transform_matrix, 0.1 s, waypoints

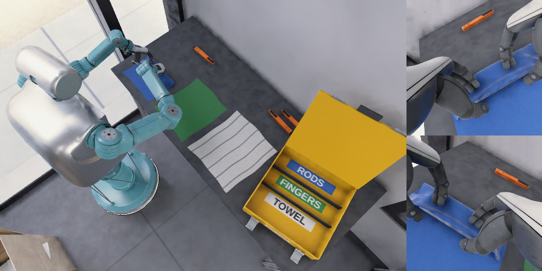R 541 34 40, -11 35 -93, 97 -16 -18, 36, tips 15 21 124, 21 72 126, 4 73 125. L 558 127 41, -24 -27 -93, -96 23 18, 36, tips 15 -21 125, 21 -72 125, 4 -73 125. Base. Camera 35 -796 1339, 27 28 -92, 63 -77 -4
right matrix: 0.208 0.971 -0.115 0.541 0.925 -0.157 0.347 0.034 0.319 -0.178 -0.931 0.040; gripper: 0.036; thumb: 0.015 0.021 0.124; index: 0.021 0.072 0.126; middle: 0.004 0.073 0.125
left matrix: -0.166 -0.956 -0.242 0.558 -0.934 0.231 -0.273 0.127 0.316 0.180 -0.931 0.041; gripper: 0.036; thumb: 0.015 -0.021 0.125; index: 0.021 -0.072 0.125; middle: 0.004 -0.073 0.125
base: 0.000 0.000 0.000

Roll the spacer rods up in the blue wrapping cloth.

right matrix: 0.203 0.972 -0.117 0.541 0.926 -0.152 0.346 0.034 0.319 -0.179 -0.931 0.039; gripper: 0.037; thumb: 0.015 0.022 0.124
left matrix: -0.166 -0.957 -0.237 0.557 -0.935 0.230 -0.272 0.127 0.315 0.176 -0.933 0.040; gripper: 0.037; thumb: 0.015 -0.022 0.125
